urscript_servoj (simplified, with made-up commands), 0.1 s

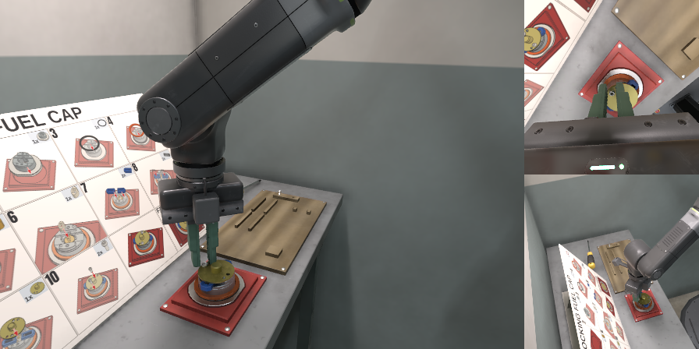R joints -22 50 77 0 52 58, 598 148 51, 0 0 -100, -58 -81 0, 13. Torso joints 469. Base. Camera 295 455 344, 51 -78 -35, -83 -56 2
servoj([-0.3846, 0.8752, 1.3519, 0.0002, 0.9127, 1.0074])
rq_move(226)
set_torso([0.469])
set_base([0.000, 0.000, 0.0000])

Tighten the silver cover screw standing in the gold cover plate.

servoj([-0.3887, 0.8788, 1.3437, 0.0000, 0.9187, 0.5595])
